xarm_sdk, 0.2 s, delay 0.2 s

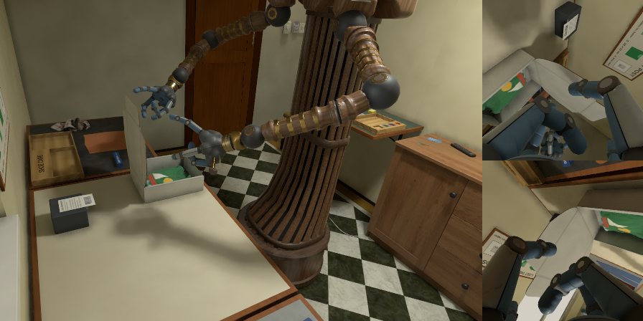R 776 -198 1017, 72 48 -51, -50 86 11, 37, tips 0 -27 177, -26 0 114, 0 30 179, -140 0 161. L 795 233 1023, 68 -60 -42, 73 62 30, 36, tips 0 27 177, -26 0 113, 0 -29 179, -139 0 161. Base. Camera 1174 1208 1568, -49 -74 -47, -86 51 9
right.set_servo_cartesian([775.6, -198.4, 1017.2, 168.2, 58.8, -159.9])
right.set_gripper_position(162)
right.move_thumb(0.0, -27.1, 177.0)
right.move_index(-25.7, 0.0, 113.7)
right.move_middle(0.0, 29.7, 179.0)
right.move_ring(-139.7, -0.1, 160.7)
left.set_servo_cartesian([795.1, 232.9, 1023.2, 145.1, 58.9, 99.4])
left.set_gripper_position(159)
left.move_thumb(0.0, 26.7, 176.6)
left.move_index(-25.7, 0.0, 113.1)
left.move_middle(0.0, -29.3, 178.7)
left.move_ring(-138.6, 0.0, 161.3)
base.move(0.0, 0.0, 0.0)

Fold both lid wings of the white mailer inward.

right.set_servo_cartesian([806.5, -226.0, 1023.9, 171.7, 68.0, -147.6])
right.set_gripper_position(164)
right.move_thumb(0.0, -27.4, 176.9)
right.move_index(-25.1, 0.0, 114.0)
right.move_middle(0.0, 30.4, 179.3)
right.move_ring(-139.2, -0.1, 160.5)
left.set_servo_cartesian([819.9, 236.4, 1026.4, 149.4, 68.3, 101.4])
left.set_gripper_position(161)
left.move_thumb(0.0, 26.8, 176.6)
left.move_index(-25.6, 0.0, 113.1)
left.move_middle(0.0, -29.4, 178.7)
left.move_ring(-139.7, 0.0, 160.4)
base.move(0.0, -0.1, 0.0)
